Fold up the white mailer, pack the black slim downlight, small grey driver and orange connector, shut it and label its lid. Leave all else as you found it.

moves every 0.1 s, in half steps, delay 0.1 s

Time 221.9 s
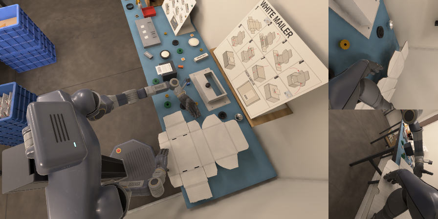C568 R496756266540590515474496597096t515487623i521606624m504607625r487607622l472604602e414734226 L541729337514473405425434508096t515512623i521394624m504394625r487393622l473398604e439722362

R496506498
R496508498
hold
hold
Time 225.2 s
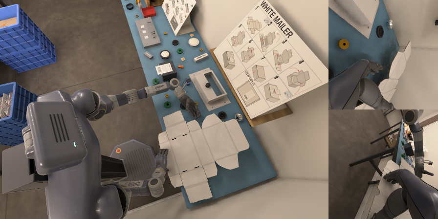C568 R495757266540590515474496597096t515487623i521606624m504606625r487607622l472604602e414734226 L541729335512473405426434510096t515512623i521394624m504394625r487393622l473398604e441722361

R504490497498500499500 L529498425502520501500
R514484503500500496500 L528498427502520501500
R526482507502500492500 L525496432500518500500
R529484509503500490500m499500500 L517498457500510500500
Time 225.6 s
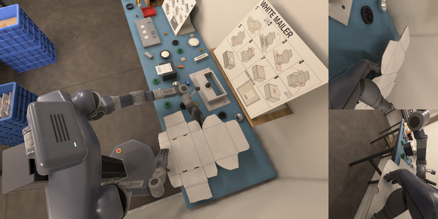C568 R497755266541590515474496597096t516487623i521606624m505605626r487607622l472604602e416735226 L548729319497473404428434521096t515512623i521394624m504394625r487393622l473398604e454716356

R530484512503500490500m499501499 L504498484
R530482512502500488500
R530480512503500486500
R535478514506502485500
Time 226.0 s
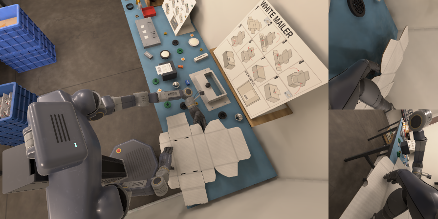C568 R504751269548586516474496596096t516487623i521606624m504606625r487607622l472604602e422737225 L550729313492473404429434524096t515512623i521394624m504394625r487394622l473398604e458713353

R540478515507502483500
R543480517508502477500
R540484519508500472500
R515498515509500471500 Li500501500
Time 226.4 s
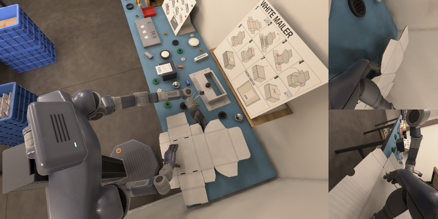C568 R515746273562576520474495597096t516487623i521606624m504606625r487607622l472604602e427739223 L550729313492473404429433524096t515512623i521394624m504394625r487394622l473398604e458714353

R493510505509502471500
R489518499506502480500
R496518498
R504520502
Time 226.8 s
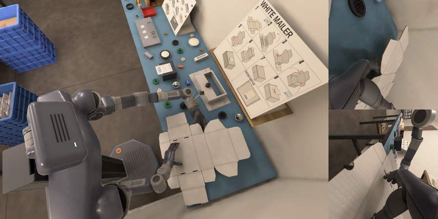C568 R515747274573564523474495596096t516487623i521606624m504606625r487607622l472604602e416735224 L549729314492473404429434524096t515512623i521395624m504394625r487394622l473398604e458714353

R504520500
R504520500
R504522500t502502501
R504520500t504502501 Li501503501
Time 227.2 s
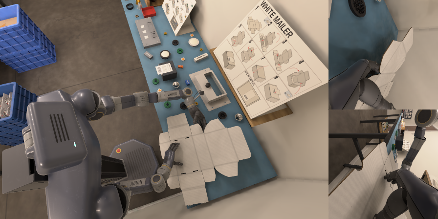C568 R516750275574563523475495597096t512486622i520606624m504606625r487607622l472604602e415734224 L549729314493473404429433524096t515512623i520392623m504394625r487394622l473398604e458713353

Rt506503501 Li501505501
Li501506502
Rt508503502i503499501 Li501508503
Rt509504502 Li501511504
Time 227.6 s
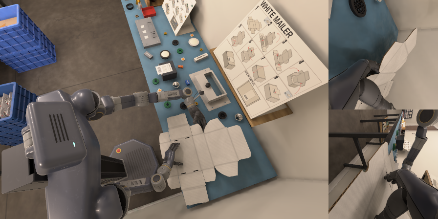C568 R516751275574563522475495597096t510486622i519606624m504606625r487607622l472604602e415734224 L549729314493473404430433524096t515512623i520392623m504394625r487393622l473398604e458713353

Rt510504502i504499500 Li502512503
Rt511505502 Li501511503
Rt512505502i504500500 Li501510502
Rt512506502 Li501509502
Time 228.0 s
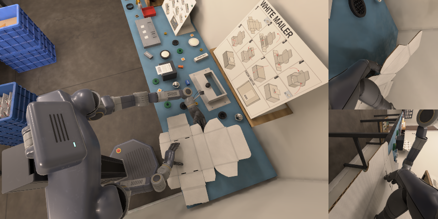C568 R516751275574563523475495597096t511486622i520605624m504606625r487607622l472604602e415735224 L550729314493473404429433524096t515512623i521398625m504394625r487393622l473398604e458713353

R501518498t513506502i504501500 Li501509502
R501522498t513507502 Li500509502
R501522498
R501522498t514507502
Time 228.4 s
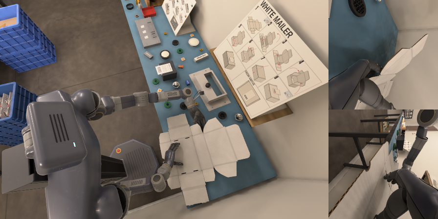C568 R517752275575563523475496597096t512487622i521606624m504606625r487607622l472604602e415734224 L549729313492473404430433524096t515512623i521403626m504394625r487393622l473398603e458713353

R500522500t515507502
R500522500t515506502 Li501505501
Rt515505501i504498501
Rt516504500
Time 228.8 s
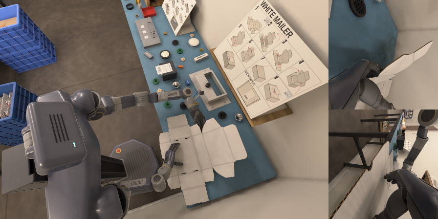C568 R517752275575562523475496597096t512487622i521607624m504606625r487607622l472604602e415734224 L550729314493473404430433524096t515512623i520404626m504394625r487394622l473398603e458713353

Li501504501
Ri504497501
R497520501t513503501
R497522501t513504501 Li501504501
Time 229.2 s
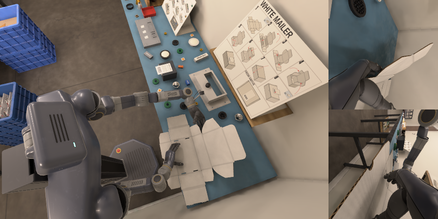C568 R517752275575562523474495596096t513487622i521607623m504606625r487607622l472604602e416735224 L550729314493473404430433524096t515512623i521403626m504394625r487394622l473398603e458713353

R497522501t509504501i504496501
R497522501t510504501i505496502 Li501504501
R497522501t506505501i505495502 Li501503500
R498524499t508505501
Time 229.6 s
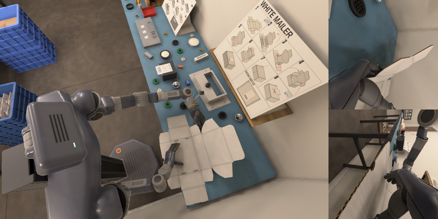C568 R517753275574562524474494596096t511487621i520607623m504606625r487607622l472604602e416735224 L550729314493473404429433524096t515512623i521403626m504394625r487394622l473398603e458713353

Rt508505502i506495502
R498524499 L498498499499502497500i501504501
Rt509504502i507494502 L484492496505506491500i501505502e491502513
R500524500i508494502 L469486490509510484500
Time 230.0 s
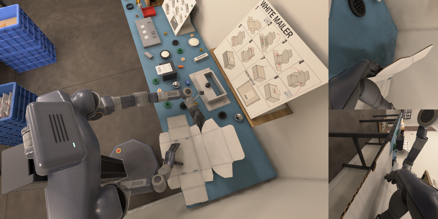C568 R517753275574562524474494596096t509487621i519607624m504606625r487607622l472604602e415734224 L549729314492473404429434525096t515512623i521402626m504394625r487394622l473397603e459713353

R500526500 L462488486512514477500i500505501
Ri509493502 L460492485516518475500
L462496486517520473500i499501500
L464498487515518472500i498500500
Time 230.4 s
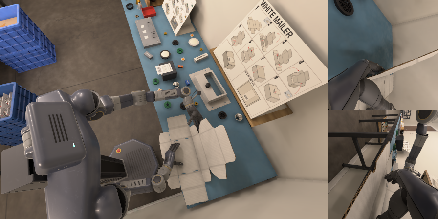C568 R517754275575562524474493596096t508487621i519607623m504606625r487607622l472604602e415734224 L542727312480484403422443526096t515512623i523404627m504394625r487393622l472397603e454715357

Ri510492503 L465504488513516471500
Ri510490503 L467514489513514468500i498501500
Ri510489503 L468518492511512467500i498501500
Ri510487504 L470518493509510466500
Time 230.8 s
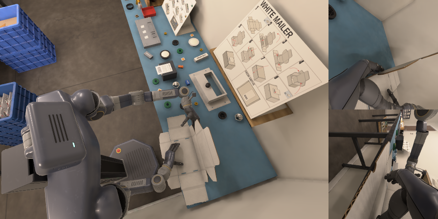C568 R517754275575562524474493596096t508486621i519607623m504606625r487607622l472604602e415734224 L533729309466503406412462530096t515512623i521401626m504394625r488393622l472397603e449719357

Ri510486504 L470516493508510468500e478514504
Ri510485504 L470516493510512469500
R501526498i510484504 L474518493513512468500r500500499
Ri511485504 L480520494512514470500
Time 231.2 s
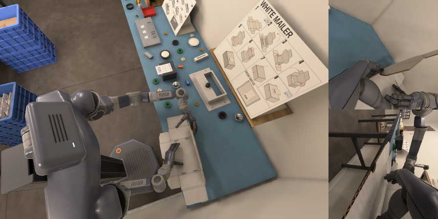C568 R517753275574562525474492596096t508486621i519606624m504606625r487607622l472604602e415734224 L527732309462517409408481535096t515512623i521400626m504394625r488393622l472397603e445721358

L486518497512516470500r499500500
L489518499512516470500
L491518500512516470500
L491518500512516470500i499502500
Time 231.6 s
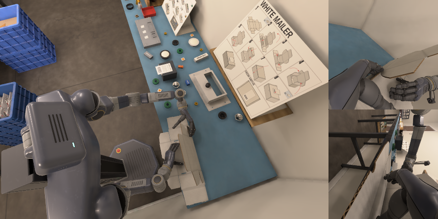C568 R517753275574562525474492596096t509485621i520605624m504606625r487607622l472604602e415734224 L523737308459534416410500544096t515512623i521400626m504394625r487393621l472397603e445722357

Ri511485503 L491516500512516470500r501500500
L493516501512518473500
L496514503516520475500i499503501
L499512502517522477500i499504501
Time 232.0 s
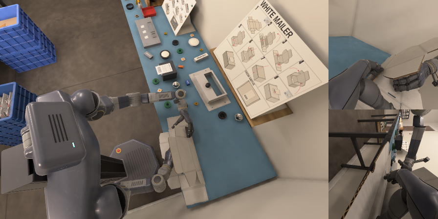C568 R517753275574562525474492596096t509485621i521605624m504606625r487607622l472604602e415734224 L521741309459551424418515555096t515512623i521400625m504394625r488393621l472397603e446722357

L499510502518524480500
L499510502519524478500i499504501
L499508502519522481500i499504501
L500506500521520486500i499505501e517476511
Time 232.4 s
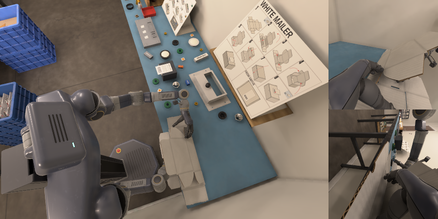C568 R517753275574562525474492596096t509485621i521605624m504606625r487607622l472604602e415734224 L520743310457567439432521571096t515512623i521400626m504394625r488393621l472397603e450718358

L498506499521518486500
L495510497522516485500i499507501
L491512495523514483500i499508502
L488516493523510483500i499509502
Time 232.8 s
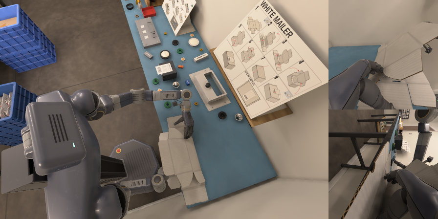C568 R517753275574562525475492596096t509485621i521605624m504606625r487607622l472604602e415734224 L520744311460580455445518581096t515512623i521398625m504394625r488393621l472397603e453714360

L486526492517508489500i499511502
L486534492513506498500i500512503
L487532491510504503500
L489528492m499502501
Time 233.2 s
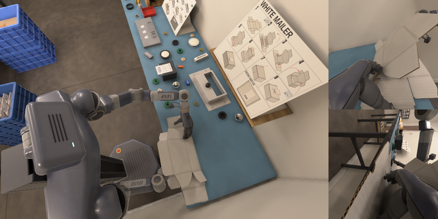C568 R517753275575562525475492596096t509486621i521605624m504606625r487607622l472604602e415734224 L520745311469588464450517585096t515512623i520396624m505392625r488393621l472397603e451715361

hold
hold
Rt509504501i511485504 Lm499504501
Rt510503501
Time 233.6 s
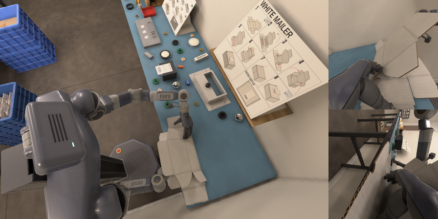C568 R517753275575562525475492596096t509488622i521605624m504606625r487607622l472604602e415734224 L519745312470588463449518584096t515512623i520395624m504392625r488393621l472397603e450716361

Rt510503501
Rt510504501i511485503 Li501513503m499504501
hold
Lm499505502
Rt511503501
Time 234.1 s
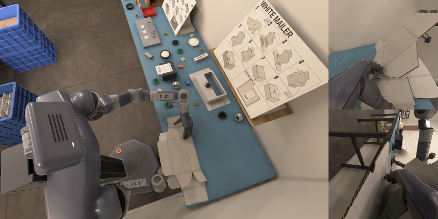C568 R517753275575562525475492596096t509489622i521605624m504606625r487607622l472604602e415734224 L520745311470588463449518584096t515512623i520396624m504392625r488393621l472397603e450716361

Rt511503502 L491524491
L501510494504502514500m498505501
L513492498497496519500
Rt512504501 L516486500491486516500m499504501
Rt512503501 L515488501486476509500m501499500
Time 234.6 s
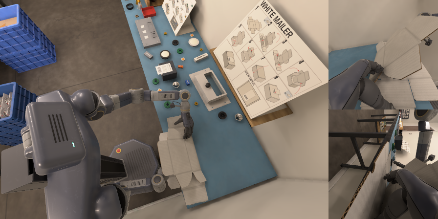C568 R517753275575562525475492596096t509489622i521605624m504606625r487607622l472604602e415734224 L521744311466585460447518583096t515512623i522400626m503396626r488393621l472397603e452715360

L517490502485472508500m501497499
Rt512503502 L525490504484472509500m501497499
L532494504482474513500
R500528496 L535500503483476516500i499501500
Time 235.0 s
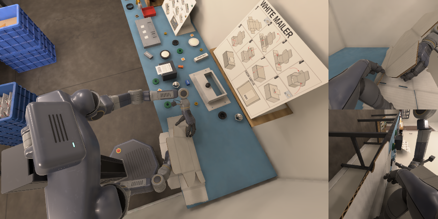C568 R517753275575562525475492596096t509489622i521605624m504606625r487607622l472604602e415734224 L525741311470577444431523569096t515512623i521407627m504395626r488393621l472397603e449718359

R500508496 L537504504482476517500i499500500
R502486496493498505500t512503501 L535504507482478517500i499499500
R511476492490498515500t510502500 L517498527489486512500i500491498e504488509
R523474483487498525500t503500500i505490502 L495486552i500489498
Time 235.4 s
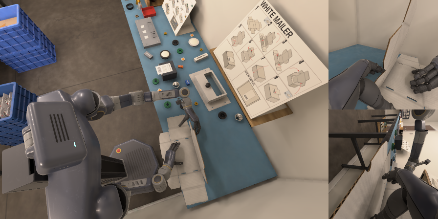C568 R517750275572565524474493596095t520492623i529597626m504606625r487607622l472604602e420737224 L533741313472563428417521551096t515512623i520406627m504394626r488393621l472397603e451717358

R530474478486498531500t496497500i500497501 L483480566i501490498
R530474478486498534500t494496500i494511498 L481482565
R531476480487498532500i492514497 L481472565
R531476480487498532500i493511497 L479460564
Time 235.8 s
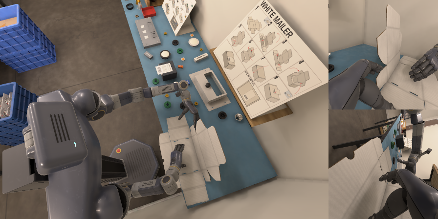C568 R523746271557580519474496596096t517489623i530594627m504606625r487607622l472604602e440742222 L531738325472563427416521550096t515512623i521395625m504394626r488393621l472397603e449715362

R531474480489500533500i495505498 L477456565
R531474480490500531500i497502499 L478456561
R531476480488498530500 L486472538
R530478482488498530500 L493490512
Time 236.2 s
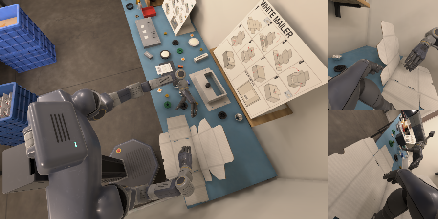C568 R529741267536592512474498596096t515487623i522605624m504606625r487607622l472604602e465741219 L527729339473563427416521550096t515512623i521396625m504394626r488393621l472397603e448710368

R518484487494500520500
R506494494498500508500
hold
hold
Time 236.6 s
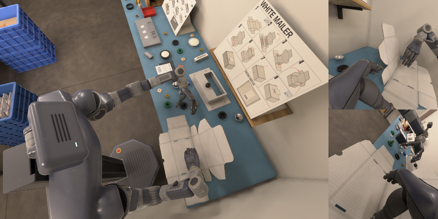C568 R533738264522597507473499596096t515487623i521606624m504606625r487607622l472604602e478737219 L527728341472563427416521550096t515512623i521396625m504394626r488393621l472397603e448710368

hold
hold
hold
R498502499 L498502499
hold
